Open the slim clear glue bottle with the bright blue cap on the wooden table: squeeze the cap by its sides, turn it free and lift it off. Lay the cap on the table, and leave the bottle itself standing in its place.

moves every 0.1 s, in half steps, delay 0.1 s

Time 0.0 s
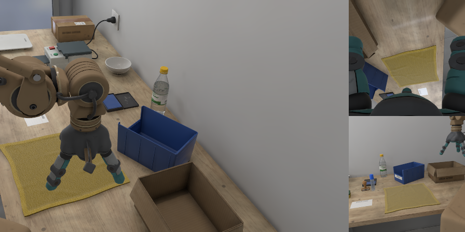C535 R472642391500600500403500524133t500420620i570540620m430540620e386543348

hold
R497500509500512500500t500504500i497498500m503498500
R494500524500530500500t500507500i494496500m506496500
R491502544500554500500t500510500i492495500m508495500
R486504561500576500500t500510499i491495499m509495499
R483504580500588500500t500511499i491495499m509495499
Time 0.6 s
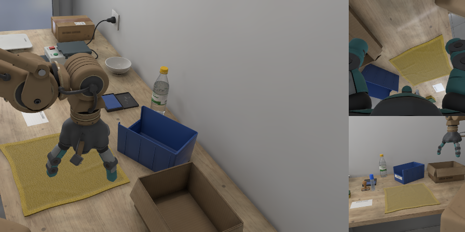C535 R471643398500600500415500553122t500428620i562536620m438536620e388543349

R480504594501590501500t500511499i491495499m509495499
R478506605501592501500t500511500i491495500m509495500
R476506610500592500500t500511500i490494500m510494500
R475506611501590499500t500511500i490494500m510494500
R475506611503590500500t500512500i490494500m510494500
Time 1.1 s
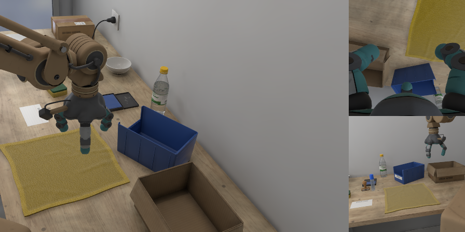C535 R464644425500600499485501599091t500445619i549528620m451528620e398543356

R476506610503590500500t500512500i490494500m510494500
R476506610501590501500t500512500i490494500m510494500
R475506611501592501500t500501500i498499500m502499500
R476504612503592500500t500507498i490494497m510494497
R476504612503592500500t500501500i498499500m502499500
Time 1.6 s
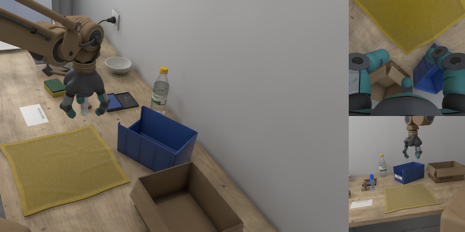C535 R457646455500600499566501575065t500458619i538522620m462522620e407546372

R475506611503590500500t500504500i496498500m504498500
R476506610503590500500t500505499i492496498m508496498
R476506610501592501500t500515494i481489490m519489490
R476506612501592501500t500499500i500500501m500500501
R476508612501590499500t500496502
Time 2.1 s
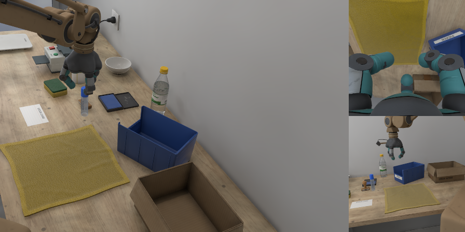C535 R450648486500600499600500498037t500469616i524514615m476514615e412554392

R476512610501590499500
R478518608503590500500
R479526607503592500500
R478536603503592500500
R481544590501592501500
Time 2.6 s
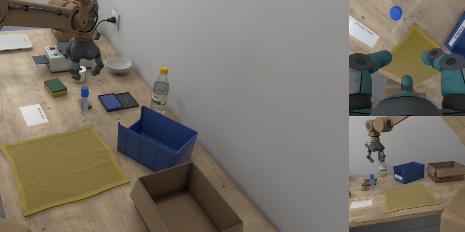C535 R443653516500600499563499423053t500463619i532519620m468519620e413569414

R487546573500590500500
R492542553501578499500
R493536534503560500500
R495524517503538500500
R499510507
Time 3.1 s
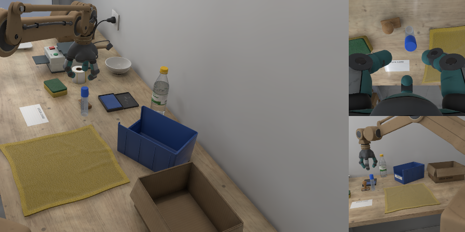C535 R440664531500600500498500400054t500463619i532519620m468519620e414587428

R500500500500502500500
hold
hold
hold
R506514497t500501500i498499500m502499500
R510528493t500504500i495497500m505497500
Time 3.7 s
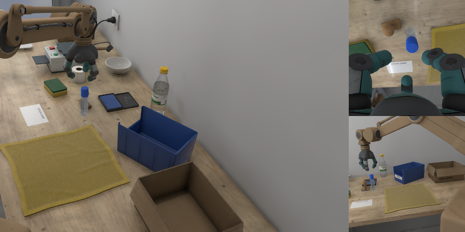C535 R440665532500600500495500400054t500463619i532519620m468519620e414588429

R511538491
R510540493t500504501i495497500m505497500
R507536496t500504501i495497500m505497500
R503530497t500505500i495497500m505497500
R501520499t500506500i495497500m505497500
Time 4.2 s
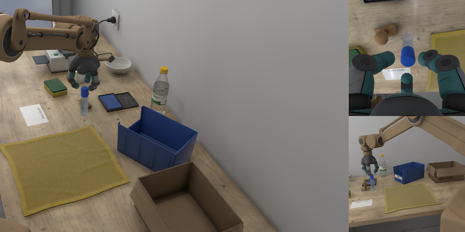C535 R442676530500600500495500400041t500468620i526515620m474515620e415591430

R500510500t500506499i495497499m505497499
R500508500t500506500i495497500m505497500
R500508500t500506500i495497500m505497500
R500508500t500505500i494497502m506497502
R499508499t500506500i494497503m505497503
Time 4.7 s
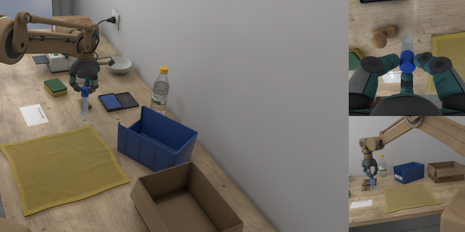C535 R442679530500600500495500400026t500477620i520512621m480512621e416592431

R499508499t500501499i497498498m503498498
R500508500t500509494i485491486m515491486
R500510500t500516487i476486473m524486472
R500510500t500520483i471484465m528484465
R501510499t500519485i472484467m527485468
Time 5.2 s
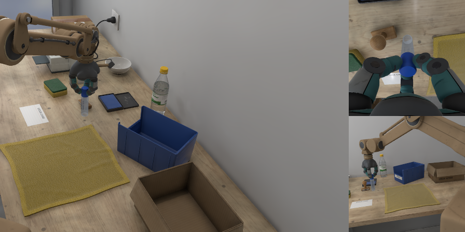C535 R442681530500600500495500400019t500481618i519511620m483510620e416593431

R500512500t500517487i472484469m526485470
R500514500
R501518501
R501522501t500518486
R501524501
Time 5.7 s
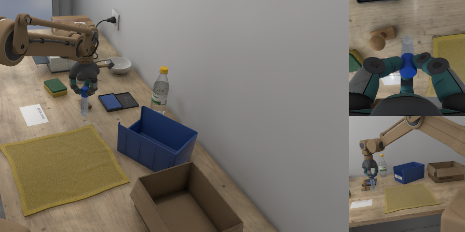C535 R442682530500600500495500400019t500482617i519511620m483510619e416594432

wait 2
R500526503
R499528504
R499532504
R500532506
R500534506499492501500
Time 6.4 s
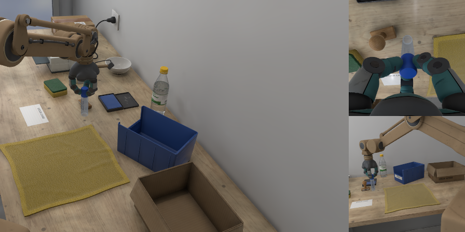C535 R442682530501600500495500400018t500482616i519511619m483510619e416594432

R500534503499482501500
R500534503500472500500
R502536504500466500500i473484471m526485472
R502536504499462501500
R500536503500462503500
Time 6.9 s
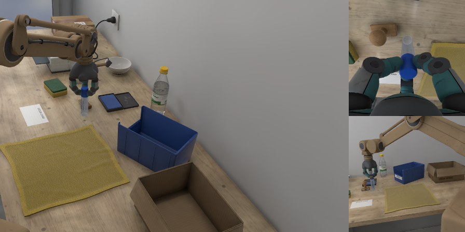C535 R442682530501600500517500401018t500482616i519511619m483510618e416594432

R500538503500462503500
R502538504499462501500
R500538506499460501500
R502540504499456501500
R502538504499448501500
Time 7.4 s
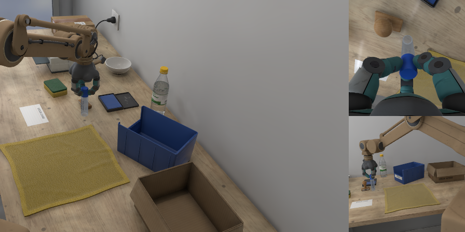C535 R441682530501600500551500414018t500482616i519511619m484510618e416594432

R502536504499438501500
R502534504499426501500
R503534503499414501500
R503532503499400501500
R503530503499388501500
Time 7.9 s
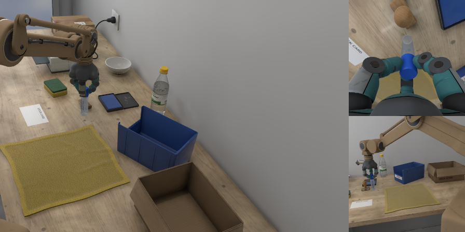C535 R441682529501600500594499466018t500482616i519511619m484509618e416594432

R503528503499384501500
R503526503499382501500
R504526504499382501500
R504526504499382501500
R504526504497384500500
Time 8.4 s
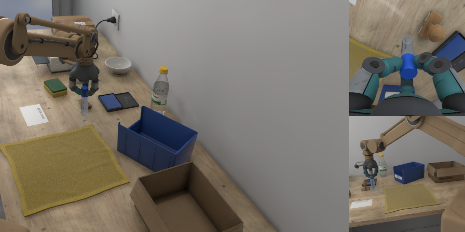C535 R442682529500600501574499568018t500482616i519511619m484510618e416593431

R503524506497384500500
R503524506499382499500
R503524506500382500500
R503524506497384500500
R503524506499384499500
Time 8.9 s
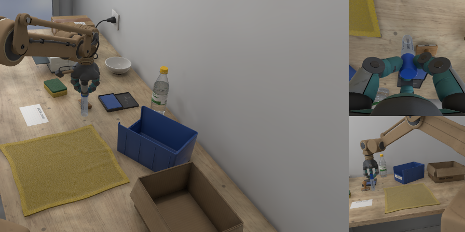C535 R442682529500600501473499596018t500482617i519511619m483510618e416593431

R502522507500384500500
R500522506499384499500
R500522506499382499500
R500522506500382500500
R500522506500384500500
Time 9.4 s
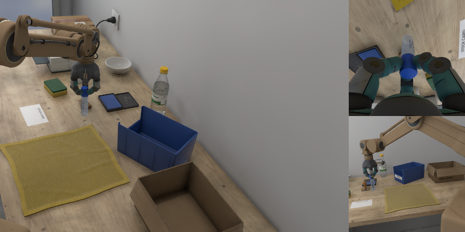C535 R442682530499600500402500520019t500482617i519511619m483510618e416594432

R499520504501384499500
R499520504501384499500
R499520504501386499500
R499520504500404500500
R500520503500428500500
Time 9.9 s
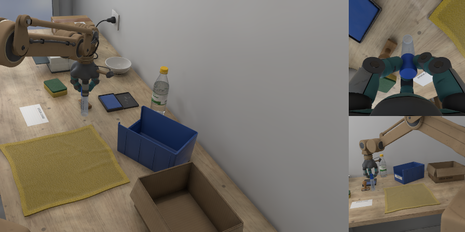C535 R442682530500600500435500424019t500482617i519511619m483510618e416594432

R500520503500460500500
R500520503500486500500
R502520504
hold
Rt500514490i477487481m520488481
R502518504t500505497i491495495m508495495
R502516504t500499500i499500500m501500500
R500514503m500500499
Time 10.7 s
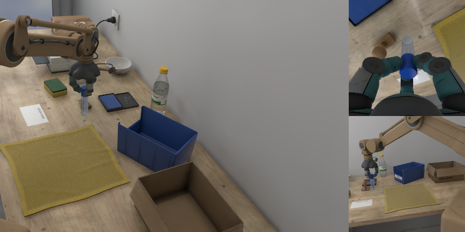C535 R442681530500600499456499410019t500481617i519511619m483510618e416595432

R500512503t500499500i500500499
Rm500500499
R500502500t500497500i501501499m498501500
R501498499503508500500t500491501i505503500m492505501
R501496499501520501500t500489502i506503500m490506501
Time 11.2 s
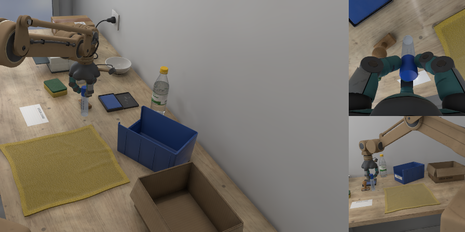C535 R442682531500600499456499410024t500479617i522512619m481511618e416595432

R500496497500544500500t500493502m492505501
R500496497500570500500i502501501m496502501
R501496496500590500500
R503494494500604500500
R501494496500610500500m501500500
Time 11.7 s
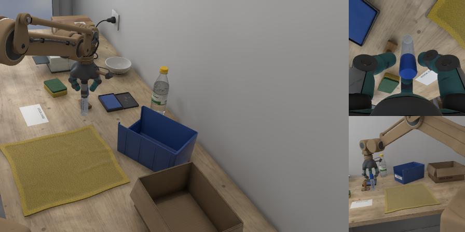C535 R442682530500600500417500444041t500470619i527515620m473516619e416593431

R499494499500610500500
R499496499500612500500
R499496499500612500500
R500494497499610501500
R499494499499610501500
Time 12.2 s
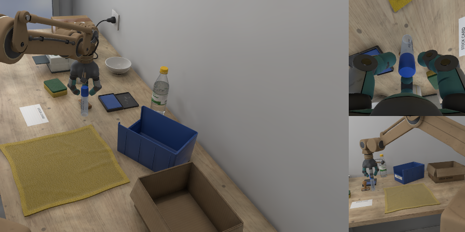C535 R442680529500600500410500544040t500470619i526515620m473515619e416592431

R500496500500610500500
R500496500500610500500
R499494499500610500500
R499494499500612500500
R499494499500612500500
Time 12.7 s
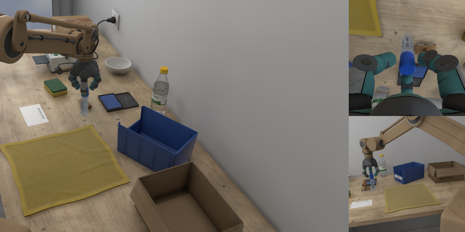C535 R442679529500600500494500600040t500470619i526515620m473515619e416591431

R500496500500610500500
R499496501500610500500
R499494501500610500500
R500494500500610500500
R500494500500610500500
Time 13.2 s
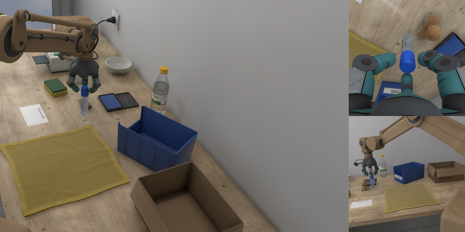C535 R441678530500600500584500554040t500470619i526515620m473515619e415591430

R500494500500612500500
R500496500501610499500
R500496500501610499500
R500494500500608500500
R500494500500592500500
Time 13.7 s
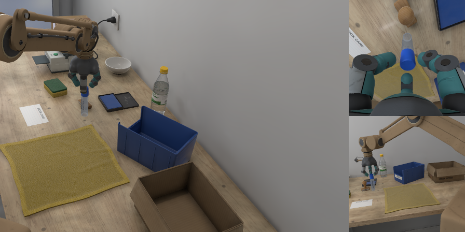C535 R442677530500600500589500454040t500470619i526515620m473515619e415591430

R501496499500570500500
R500496500500538500500
R500498500500512500500
hold
hold
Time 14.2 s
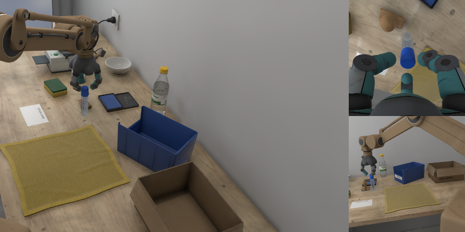C535 R442676530500600500552500415040t500470619i526515620m473515619e415591430

R500502500t500501500i498499499m501499500
R500508500t500504500i495497499m504498500
R500510500i495497500
R500508500t500504500m504498500
R500508500t500504500i496498500m504497500
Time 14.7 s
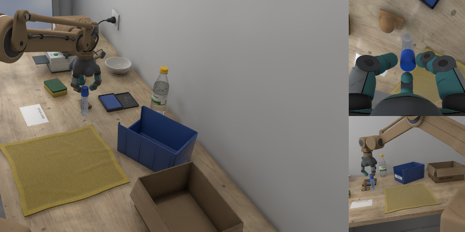C535 R442677530500600500552500415033t500473619i523513620m476514620e415591431

R500508500t500504500i495497500m504497500
R500508500t500505500i494497502m505497500
R501508499t500505500i494497503m506497503
R501510499t500501500i494497501
R500510500t500507495i485492487m512493489
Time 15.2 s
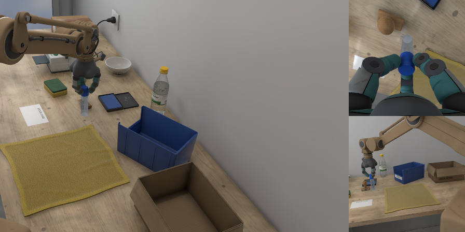C535 R442680530500600500552500415024t500478620i519511624m480512623e416593431

R500510500t500515488i475486472m523487474
R500512500t500521483i472484461m527484463
R499510499t500519485i473484465m526485468
R499512499t500518487i473484468m525485471
R500514500
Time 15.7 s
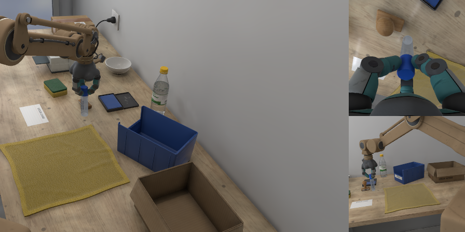C535 R442682530500600500553500415019t500480617i517510620m482510619e416593432

R501516501
R501518501
hold
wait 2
R500518503499476499500
R500522503499448499500
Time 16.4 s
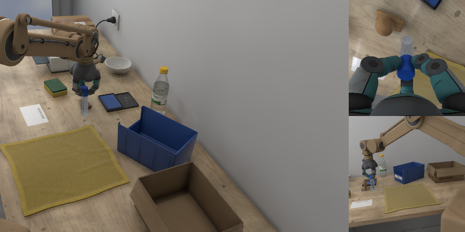C535 R442682530500600500555500416019t500480617i517510620m482510619e416594432

R500524503499418501500
R500526503499396501500t500519486i474485470m524486473
R500526503499386499500
R499524504499384499500
R499522504499384499500
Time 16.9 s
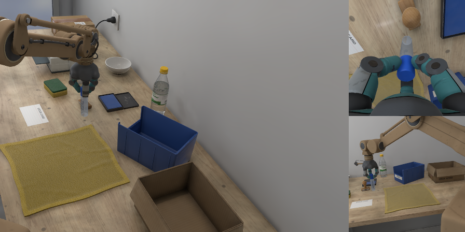C535 R442682530500600501599500488019t500480617i517510619m482510618e416594432

R500520503499382499500
R500518503499384499500
R500518503500384500500
R501516501500384500500
R501514501499384499500
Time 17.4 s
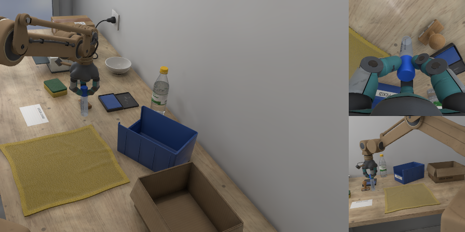C535 R442682530500600500556500583019t500480617i517510619m482510618e416594432

R500514503499384499500
R500514503500384500500
R501514501500382500500
R501514501500384500500
R501514501501384501500
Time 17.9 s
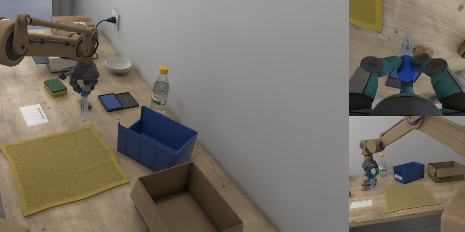C535 R442682529500600499452501588019t500480617i517510619m482510618e416594432

R503514503501384501500
R503514503501384499500
R500514503501384499500
R500514503501384501500
R502514504500384503500
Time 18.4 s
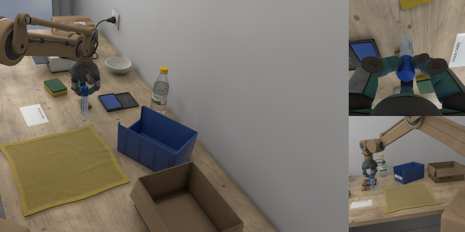C535 R442682529501600500400501498019t500480617i517510619m482510618e416593432

R502514504500384500500
R500514503500386500500
R500514503500404500500
R500514503501428501500
R500510503500460503500
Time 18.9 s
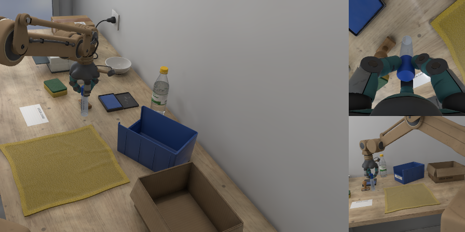C535 R442682530501600500446501416019t500480617i517510619m482510618e416594432

R500508503499486501500
R500504503
R500502500
R500498500
R500494500
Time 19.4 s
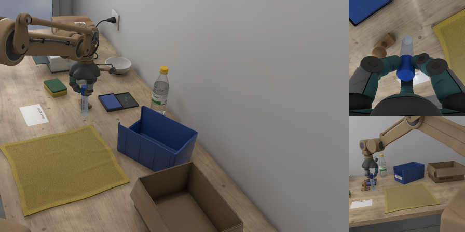C535 R442682530500600500456500410019t500479617i517510619m482510618e416593432

R500488500
R499484499
R499482499
R500482500
R501484499i475485472m523486475
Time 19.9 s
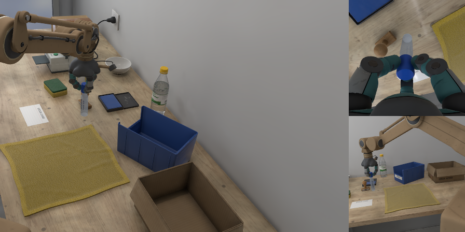C535 R442678530500600500456500410019t500478618i516509619m483510618e416592431

R501486499
hold
hold
hold
R500498500
